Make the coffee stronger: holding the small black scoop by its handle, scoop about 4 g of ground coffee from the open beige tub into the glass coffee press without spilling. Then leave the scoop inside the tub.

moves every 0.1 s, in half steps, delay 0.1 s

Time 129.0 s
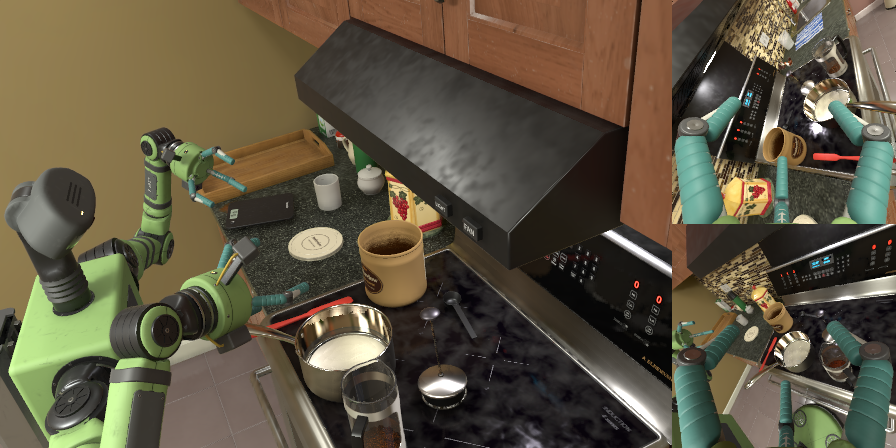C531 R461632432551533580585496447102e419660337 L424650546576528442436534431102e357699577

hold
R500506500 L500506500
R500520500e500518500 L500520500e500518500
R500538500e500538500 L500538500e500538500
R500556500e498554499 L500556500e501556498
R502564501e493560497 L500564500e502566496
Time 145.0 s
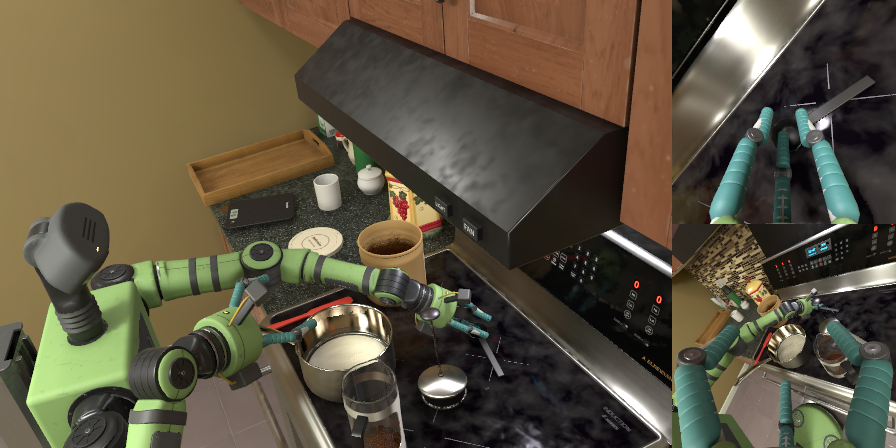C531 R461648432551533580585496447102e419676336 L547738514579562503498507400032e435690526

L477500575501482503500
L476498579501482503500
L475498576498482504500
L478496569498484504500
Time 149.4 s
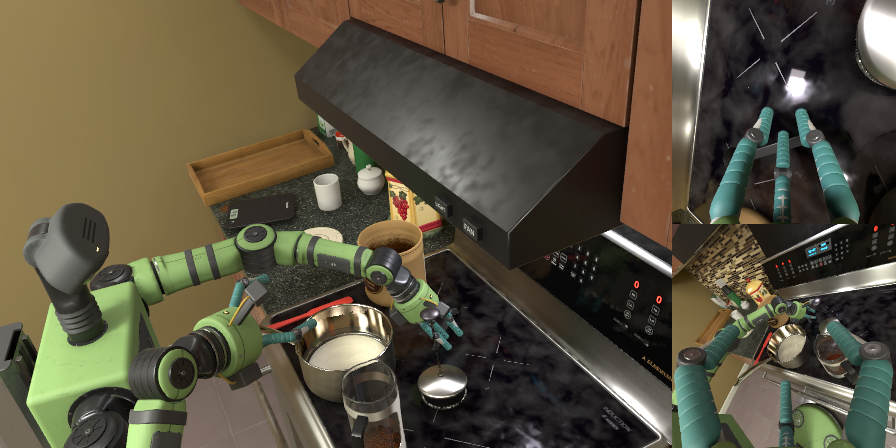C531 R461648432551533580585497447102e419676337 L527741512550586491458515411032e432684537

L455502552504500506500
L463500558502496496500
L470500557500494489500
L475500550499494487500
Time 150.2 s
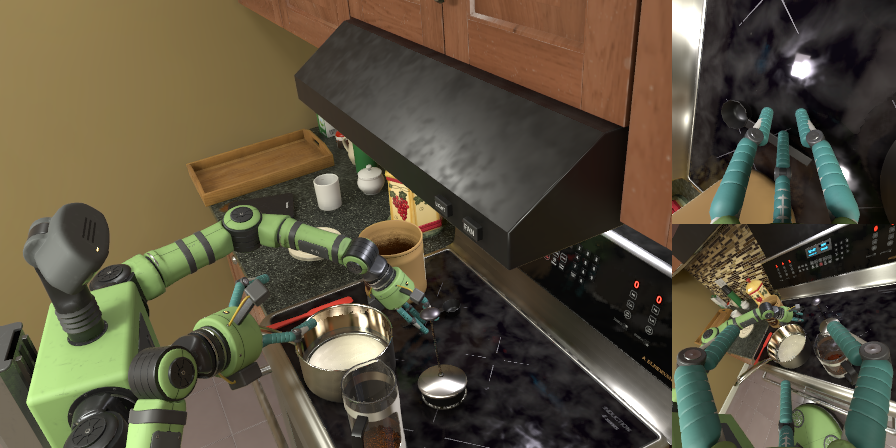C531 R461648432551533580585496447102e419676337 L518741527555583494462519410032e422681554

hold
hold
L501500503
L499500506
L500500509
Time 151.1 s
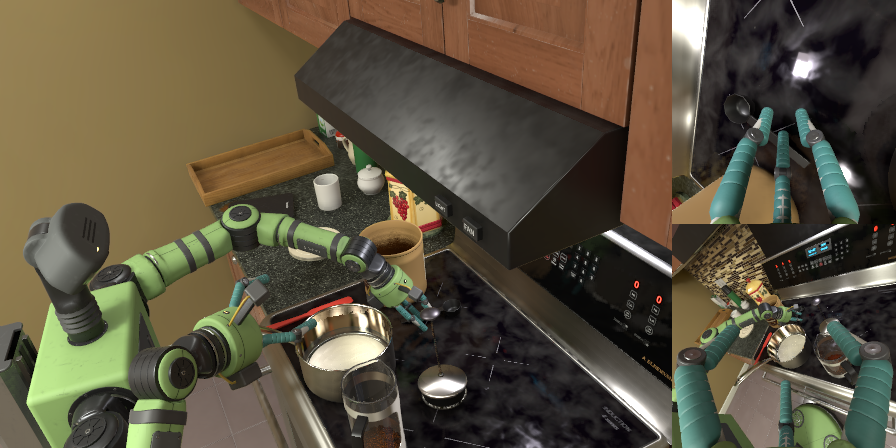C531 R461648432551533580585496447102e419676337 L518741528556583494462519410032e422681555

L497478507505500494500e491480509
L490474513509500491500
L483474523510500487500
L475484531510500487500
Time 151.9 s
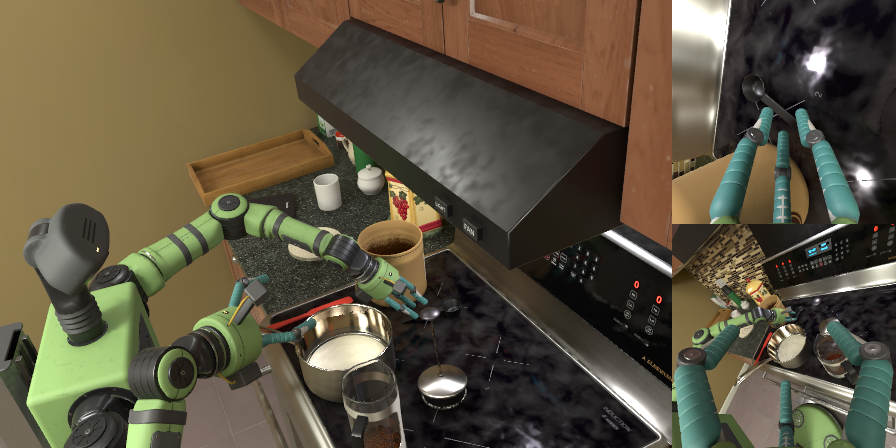C531 R461648432551533580585496447102e419677337 L514737535564576501464531412032e415677562

L494518508
hold
hold
hold
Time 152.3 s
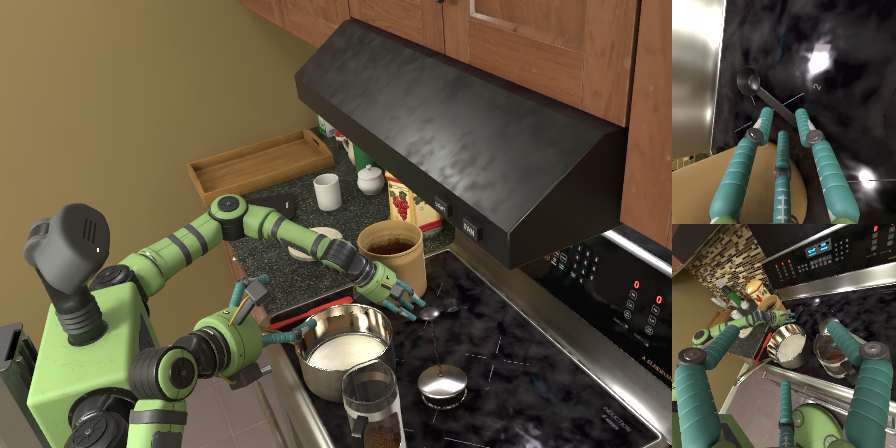C531 R461648432551533580585496447102e419677337 L513740537565576502465532412032e414679563

hold
L503500499500498500500
L503500497499496502500
L503504497499494502500
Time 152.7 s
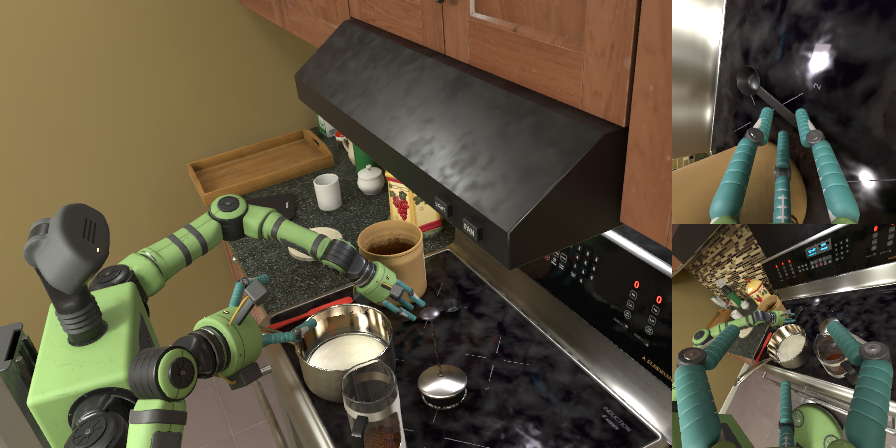C531 R461648432551533580585496447102e419677337 L513740537565576502465532412032e414679563

L503508497
L503512499
L500514500
L499514502
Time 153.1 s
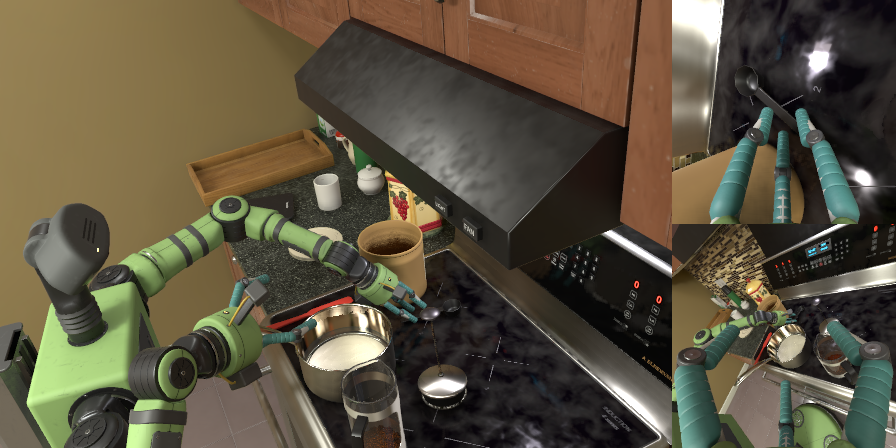C531 R461648432551533580585496447102e419677337 L513741536564577504467532411032e415679562

L499516502
L500516500
L500516500
L500500500
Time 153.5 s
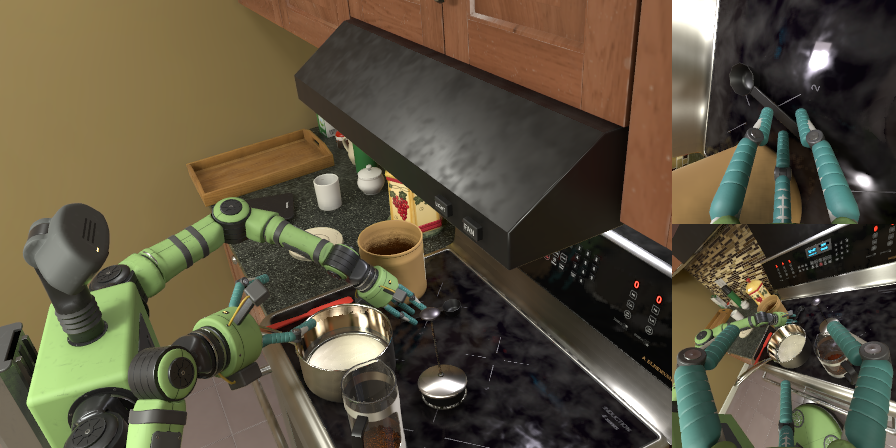C531 R461648432551533580585496447102e419677337 L513743537564576504467532411032e415680562

hold
hold
hold
hold
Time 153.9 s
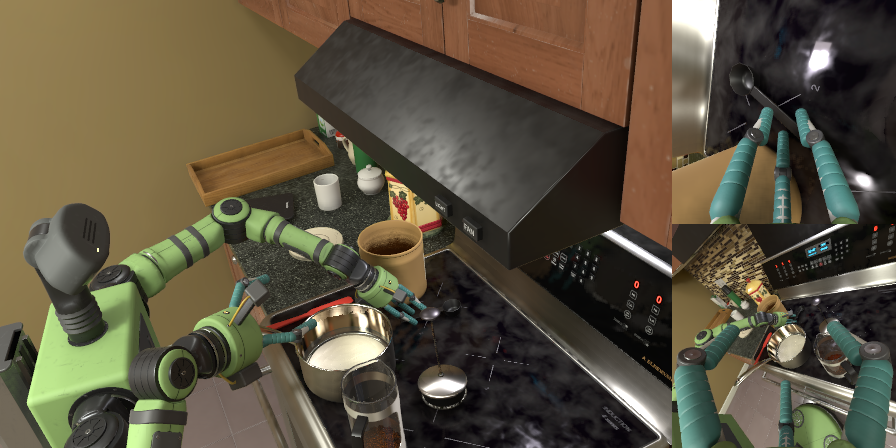C531 R461648432551533580585496447102e419677337 L513743537564577504467532411032e415680562

hold
L500502500500500500468
hold
hold
hold
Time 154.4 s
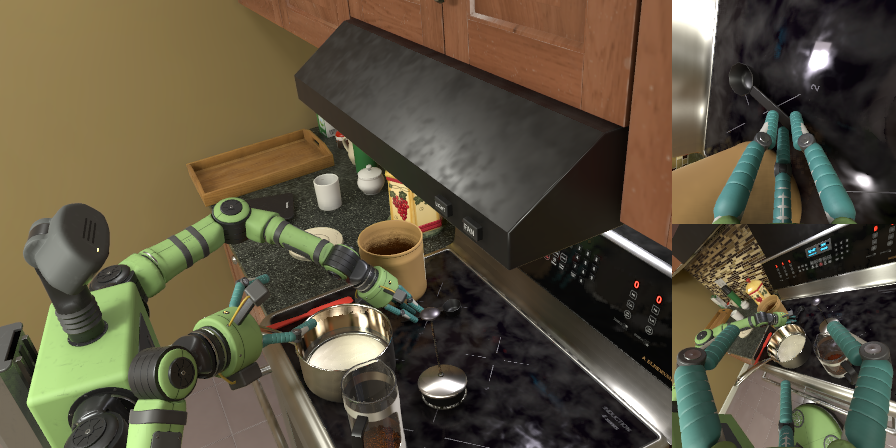C531 R461648432551533580585496447102e419677337 L513743537564577504467532411017e415680562

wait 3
R502500495 L501494498
R503500488 L501486498
R507500475 L502470496
R508500462 L500454496
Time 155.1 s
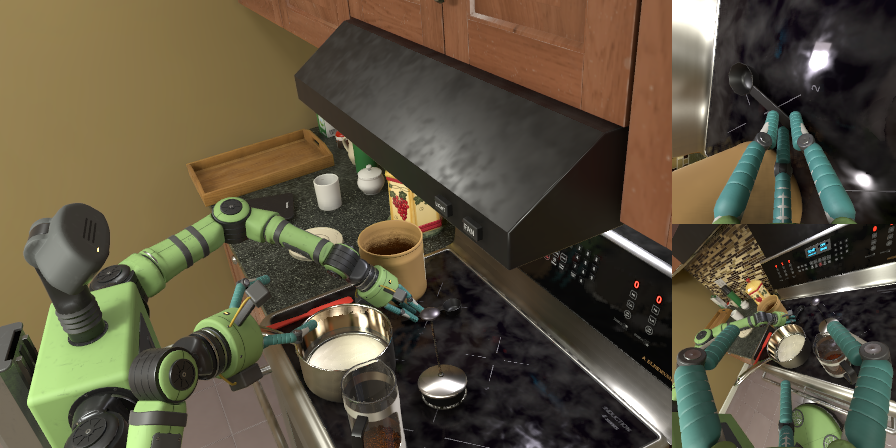C531 R462648431551533580585496447102e418677336 L513742536564577504467532411017e415680562

R511500450 L499432493
R515498441 L498414490
R518500436 L499398488500496500500
R519500434 L496390489499492502500
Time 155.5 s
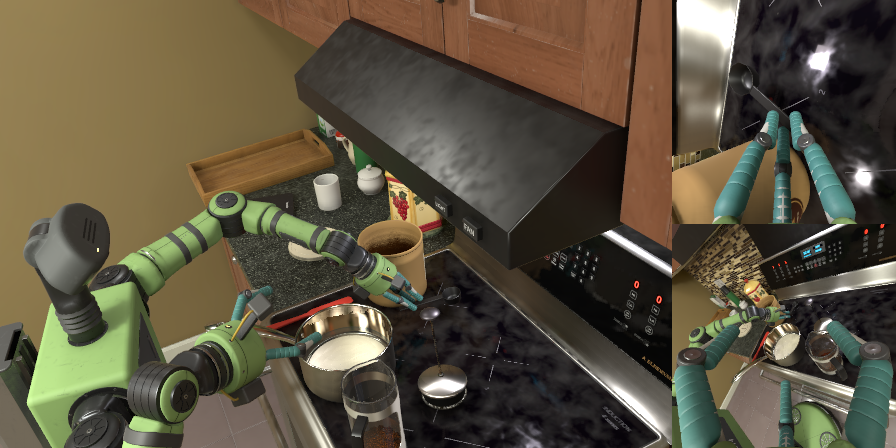C531 R464648422551533580585496447102e410678333 L513729535564576504467532411017e414674563

R517500433 L494388495494480504500e497440488
R516500435 L489390504489466504500
R516500435 L485394513484450506500
R518500436 L484400521481438509500
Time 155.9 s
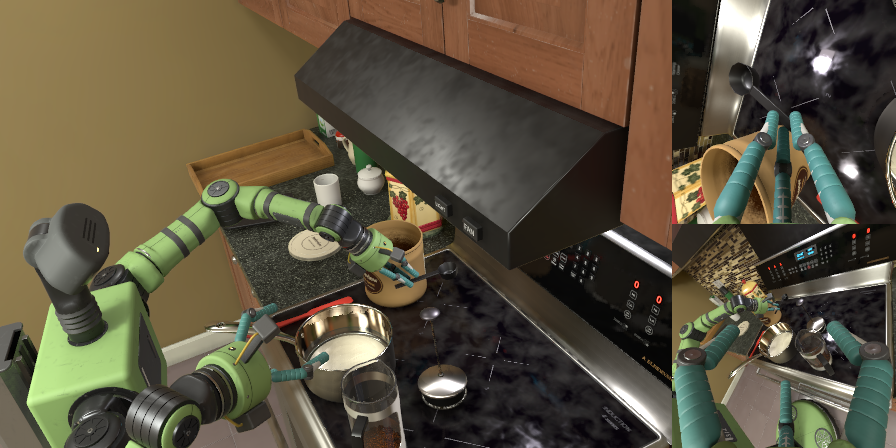C531 R466648413551533580585496447102e404679332 L512713535562578509478528407017e414667561

R519502434 L482404525478430510500
R519500434 L481410529477424512500
R519502434 L479422528477422512500
R518500436 L479436528478422510500
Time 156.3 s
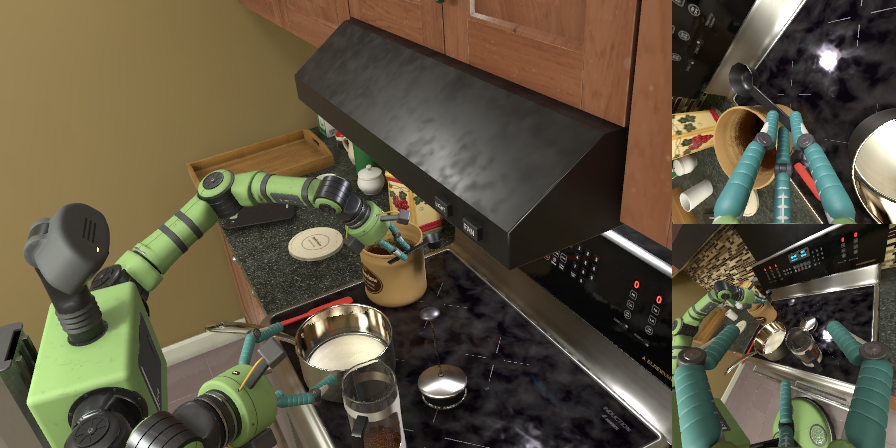C531 R469648401551533580585496447102e398680331 L509696540550584523519515403017e416657554

R516500439 L479456528478422510500
R515500447 L480472526478424510500
R512500459 L480486526478424510500
R508502473 L480494526478424510500
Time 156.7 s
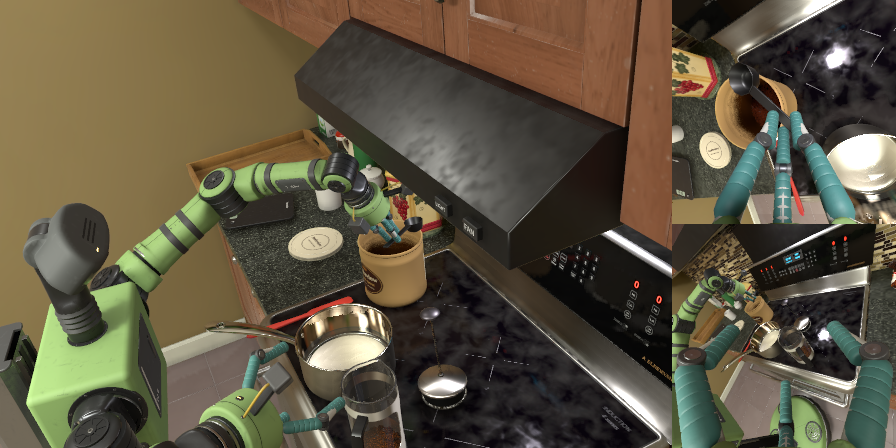C531 R472648393551533580585496447102e397680330 L506691543536589529554506416017e419654548

R505500485 L480498524478428510500
L481500522481436509500
L485500515486452507500
L489500510491466505500
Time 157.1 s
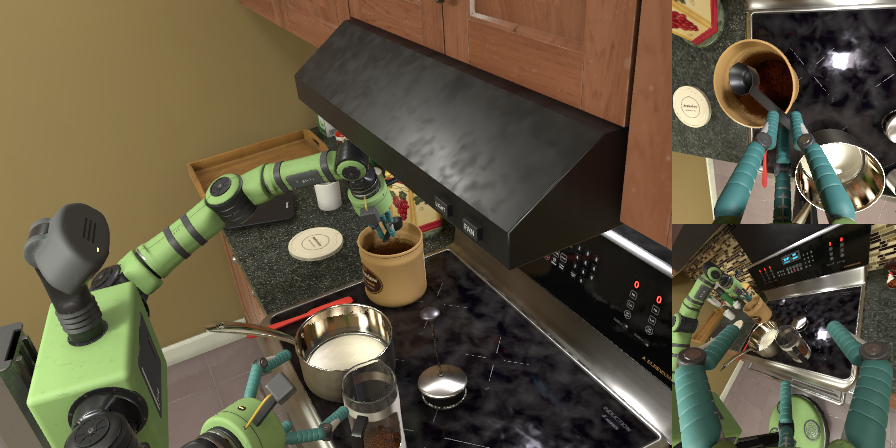C531 R472648390551533580585497447102e397680330 L502690547519594529582501442017e424654540

hold
hold
hold
hold
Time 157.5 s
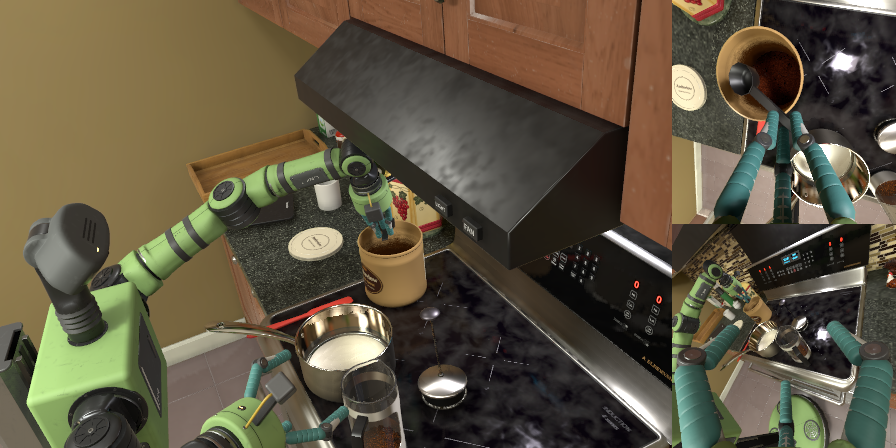C531 R472648390551533580585496447102e397680330 L501690548514595528588501452017e426655536

hold
L501502503495498498500
L501506503491498496500
L499512506482496492500
L500516509475496487500
L501522513466494483500
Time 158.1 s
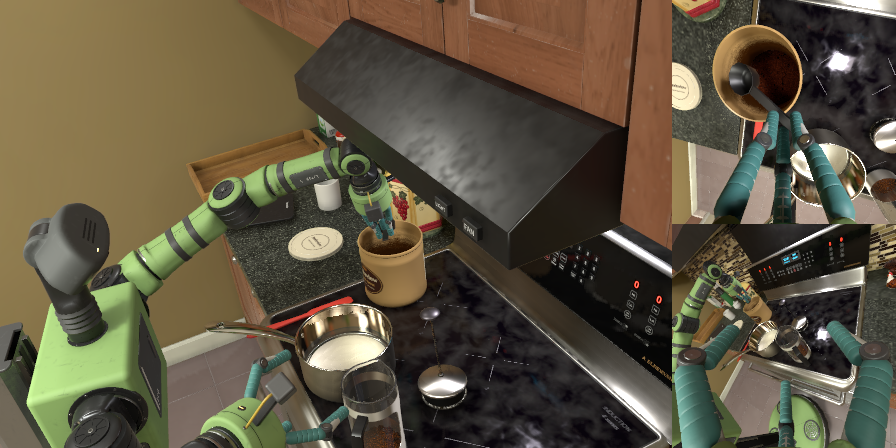C531 R472648390551533580585497447102e397680330 L501691549516596523588496453017e424656540

L501524513459494479500
L500528515455492478500
L499532517453492477500
L498536519454492480500
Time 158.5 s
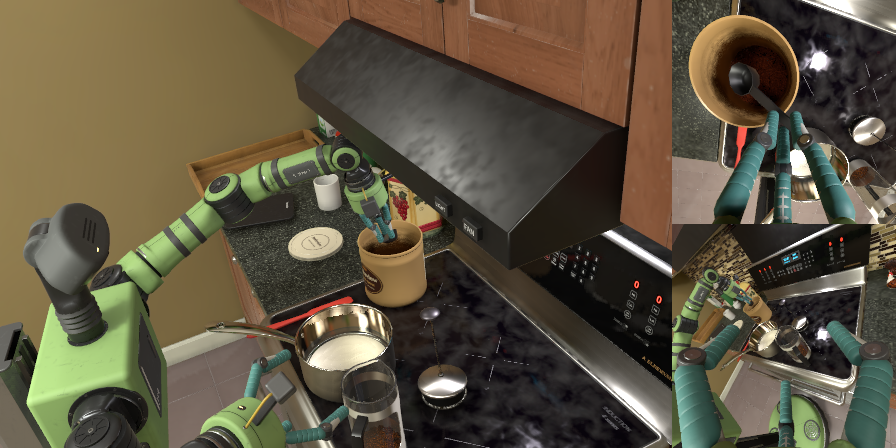C531 R472648390551533580585496447102e397680330 L502695551527596502588477459017e418660553

L497542523454492481500
L496546524453492483500
L497552527452490485500
L499554528456490487500
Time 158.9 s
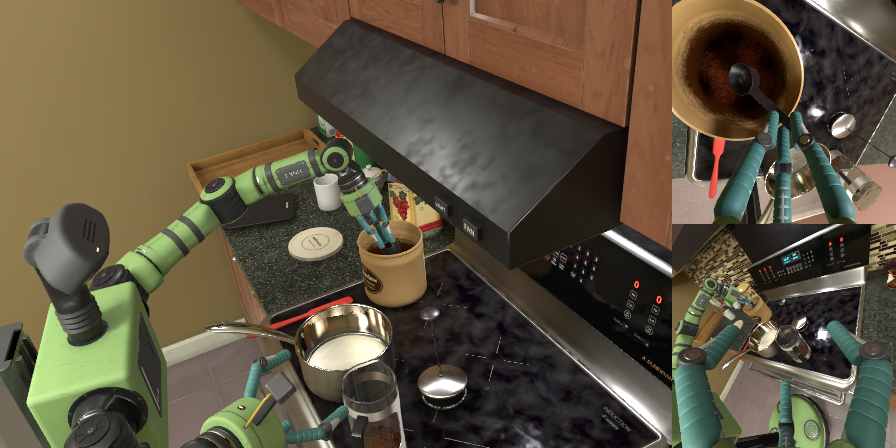C531 R472648390551533580585496447102e397680330 L501701554536592482587460470017e413666561

L499558526458490490500
L503558519467490496500
L505558513475492502500
L507554510488492508500
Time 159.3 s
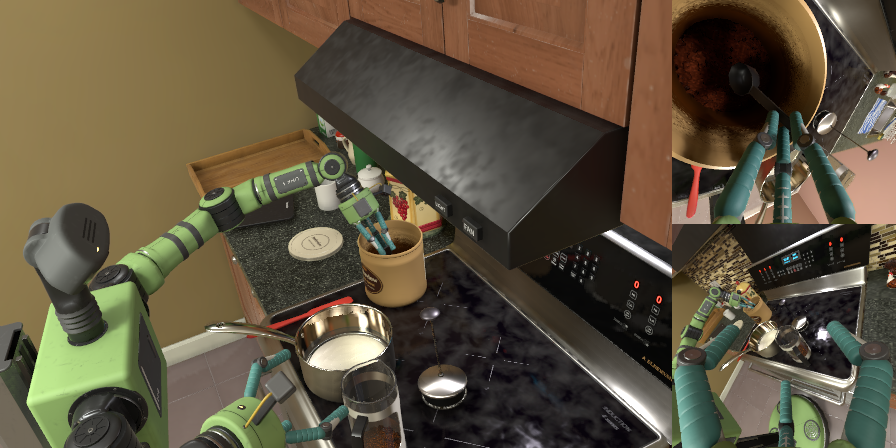C531 R472648390551533580585496447102e397680330 L501711558543582462585450487017e409677567

L506548507500494511500
L500540511511494514500
L495532517520496518500
L488524523529498519500
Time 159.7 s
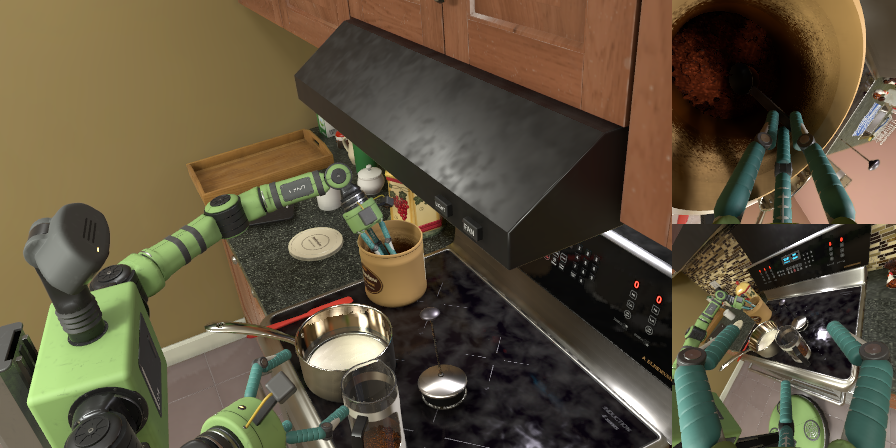C531 R472648390551533580585496447102e397680330 L502718559540583462588454491017e412679565

L486520527534500522500
L488516521538500523500
L492512512539500522500
L497502501536502518500
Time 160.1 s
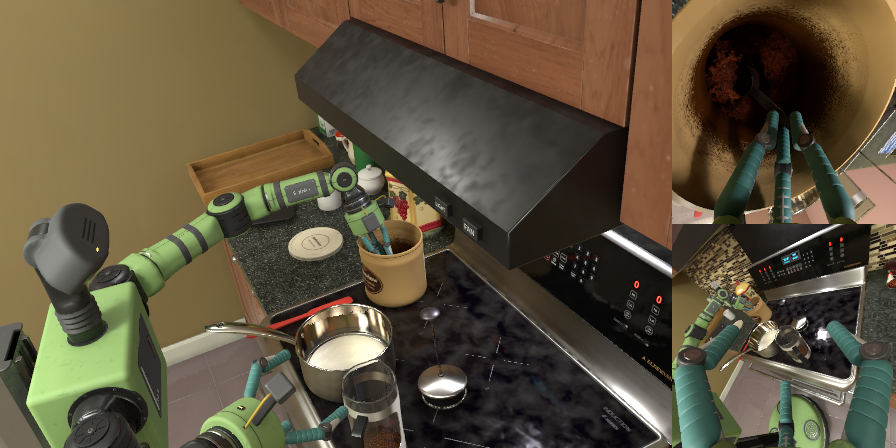C531 R472648390551533580585496447102e397680330 L500722563529594480593468483017e416675561

L501490494531504514500
L498468490525506509500
L497448488520510504500e500460485
Re504504500 L493434486517512501500
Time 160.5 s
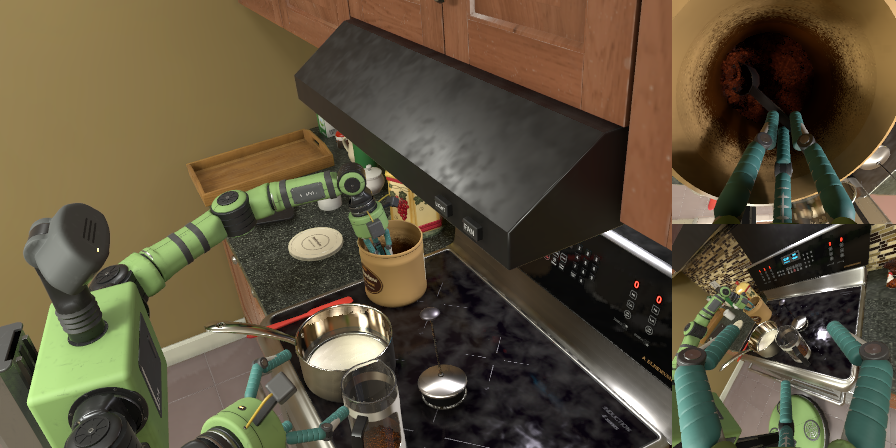C531 R472648390551533579585496447102e397680330 L500721563522597494595477478017e418673558

L492424483520516500500
L494422480524516504500
L495424476533516508500
L499430473538516513500
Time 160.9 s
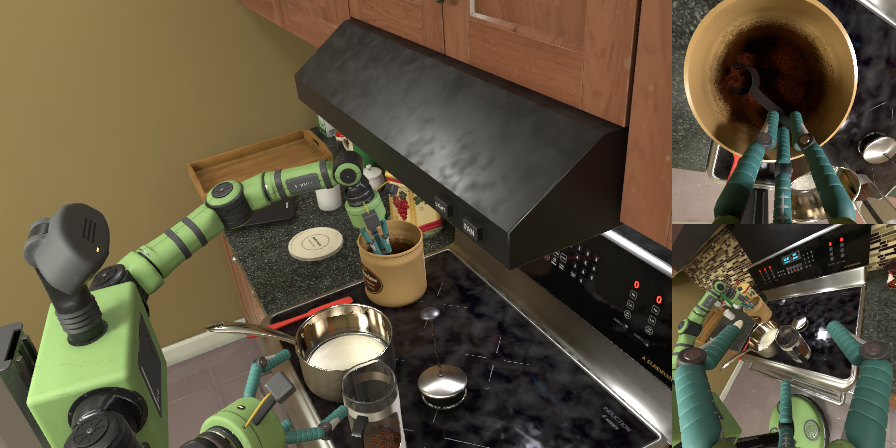C531 R472648390551533580585496447102e397680330 L499710560521598503593481468017e418665556

L501436472543514517500
L504446471544514520500
L504456471543514521500
L504468476541512521500
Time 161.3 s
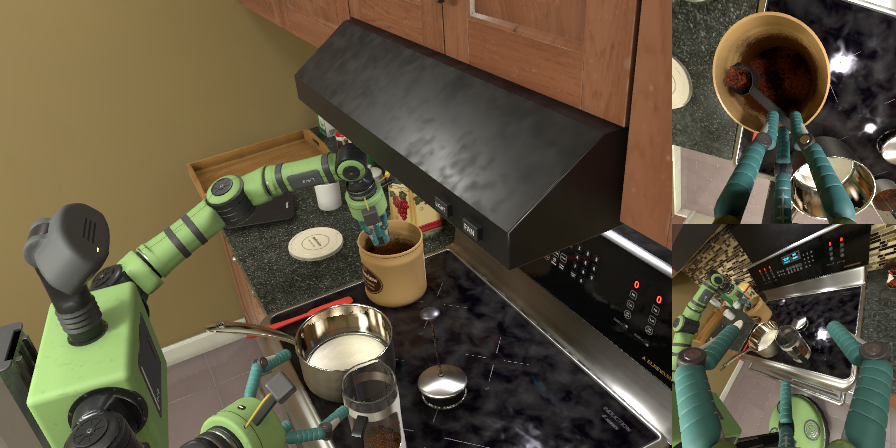C531 R472648390551533579585496447102e397680330 L499699556514596523591497458017e422659546

L503478479538510519500
L503486484528508515500
L503490488520506509500
hold
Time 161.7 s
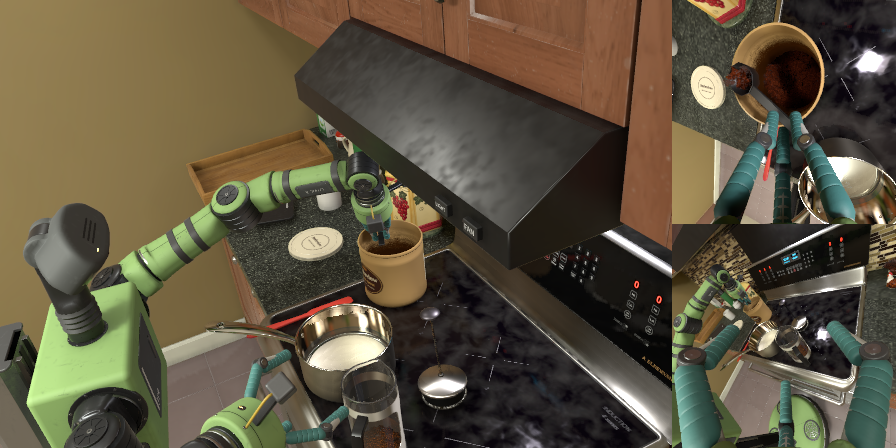C531 R472648390551533579585496447102e397680330 L499695552506590542587516454017e427657534

hold
L500500500502500501500
hold
hold
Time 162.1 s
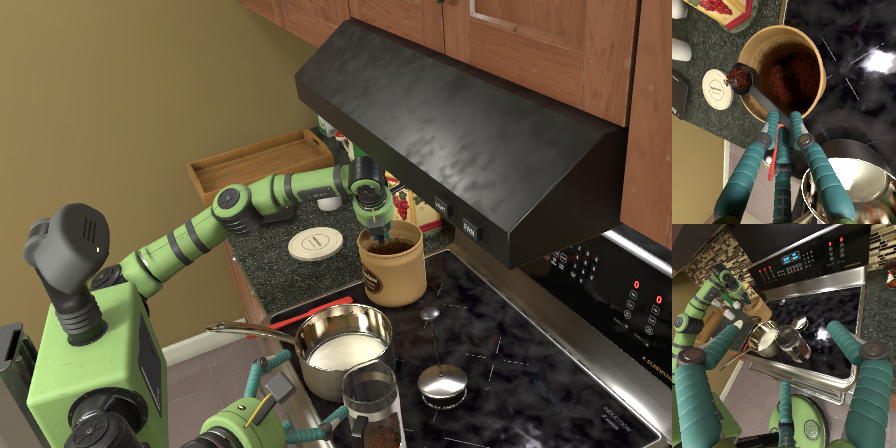C531 R472648390551533580585496447102e397680330 L499694552505588547586520453017e428657532

hold
L499498493
L497496483
L493492462500502500500
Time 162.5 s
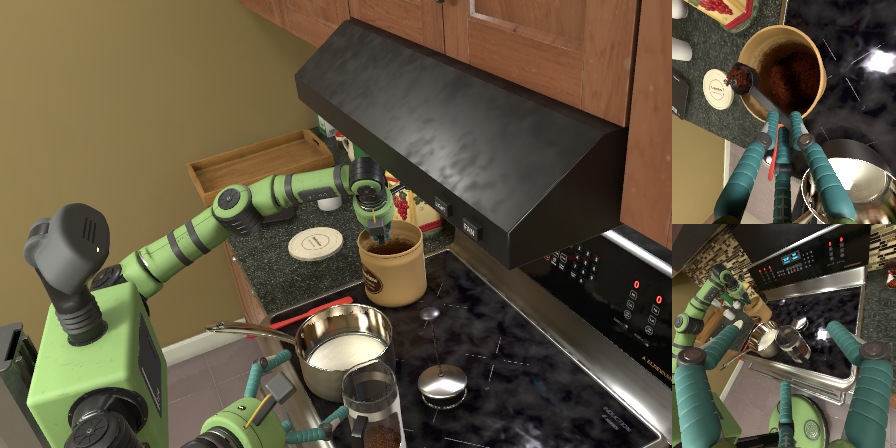C531 R472648390551533580585496447102e397680330 L499694551505588547586520453017e428657532

L489490440500504500500
L483488416498510499500
L478488396497516501500
L471490382497522501500
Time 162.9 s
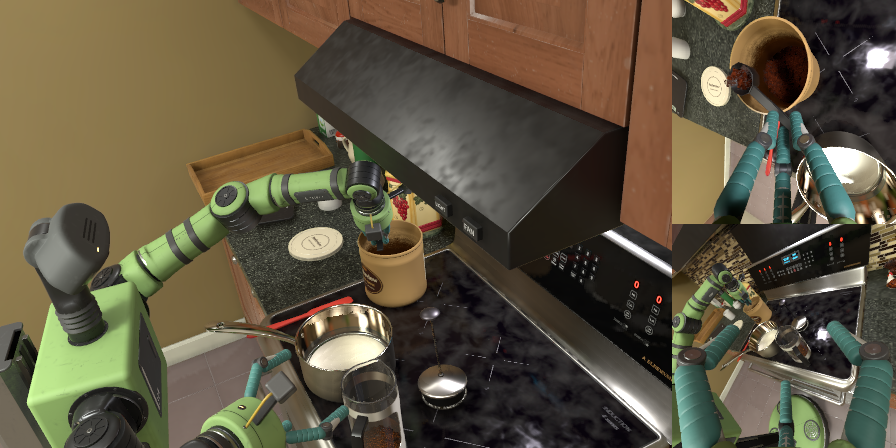C531 R472648390551533580585496447102e397680330 L498692541507588547585520451017e427654532

L467490373497528501500
L463492367497530501500
L464492366496532500500
L464492364496534500500
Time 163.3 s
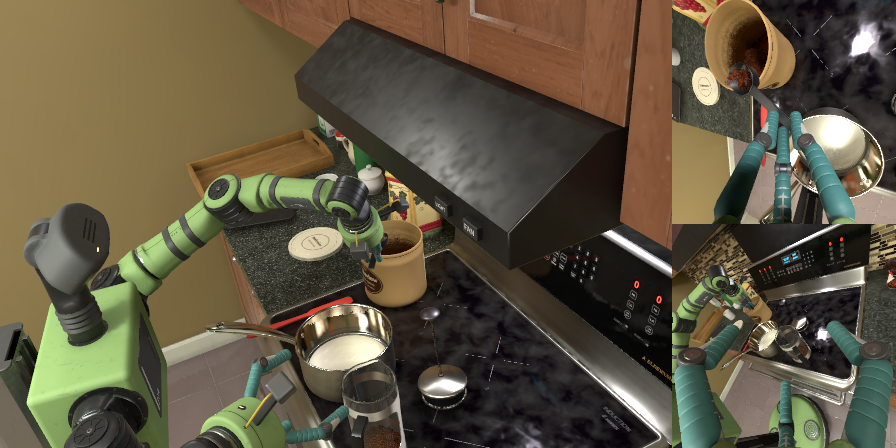C531 R472648390551533580585496447102e397680330 L493691521513589544576519438017e425650531

L464492364496534500500e497474463
L464492364498534499500
L463494363498534499500
L463494363498534499500
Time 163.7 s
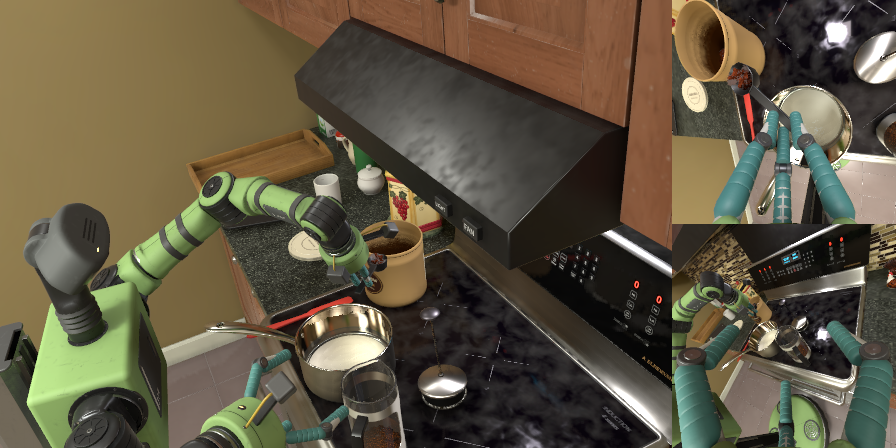C531 R472648390551533580585496447102e397680330 L487689499522589540563518425017e425646524

L464494364496534500500
L464492364496534500500
L464492364496534500500
L463492363498534499500
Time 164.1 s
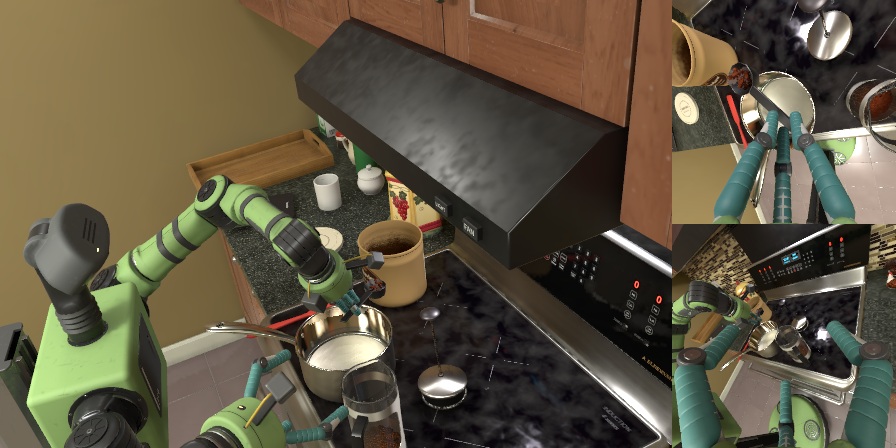C531 R472648390551533579585496447102e397680330 L481688477529590533548516414017e425644514

L463492363498534499500
L463492363497534501500
L464492366496534500500
L468492376490532502500
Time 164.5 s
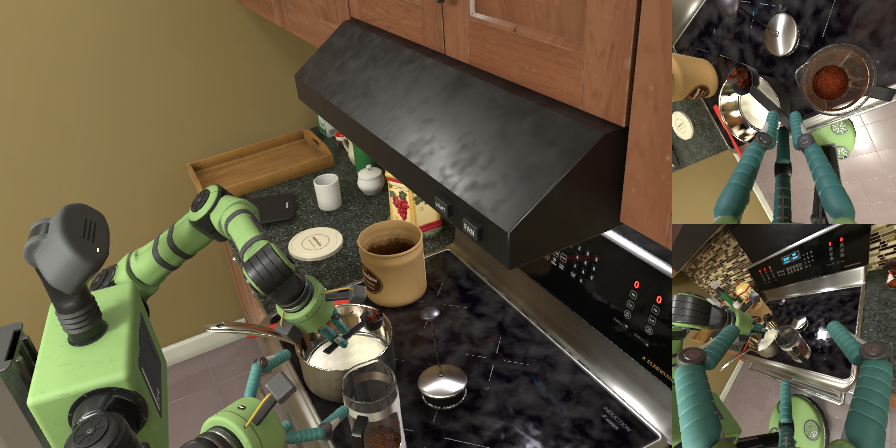C531 R472648390551533579585496447102e397680330 L475687455534590526531516406017e425643501

L472490391481528503500
L479486419465522509500
L488484449450516515500
L498480484433510523500
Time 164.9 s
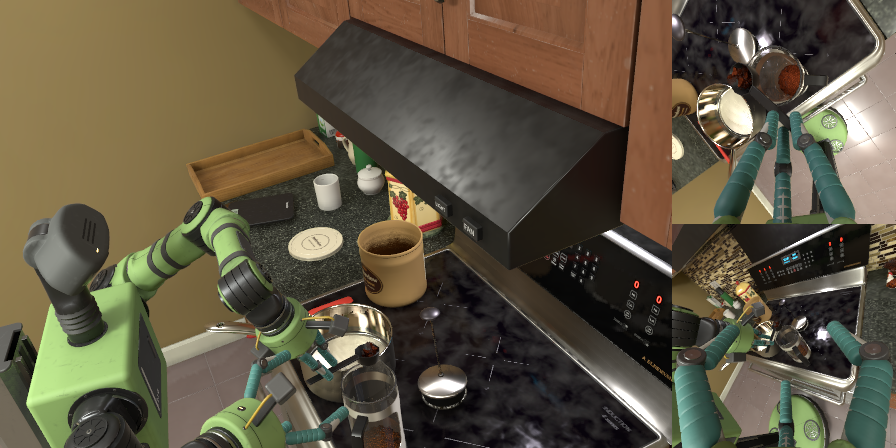C531 R472648390551533580585496447102e397680330 L470685438535593511516505401017e425644497

L508478512420506528500
L512476532412502531500
L516478542408500534500
L516484547408498535500
